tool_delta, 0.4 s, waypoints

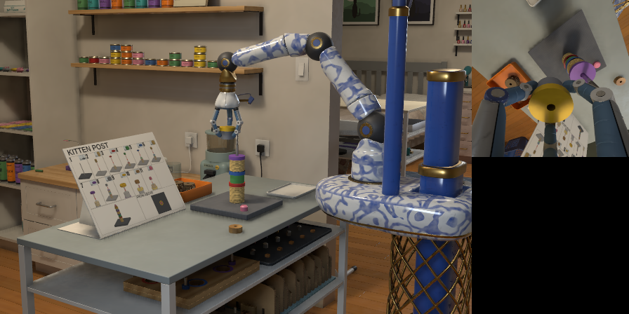R -30 357 2327, 0 100 0, -15 0 -99, 43, tips 0 -30 146, 26 15 146, -25 14 146. Base. Camera 620, 0 19 98, 100 0 0

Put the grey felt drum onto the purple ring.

R531544459500501496485t500509497i490494497m510493496 B500500500
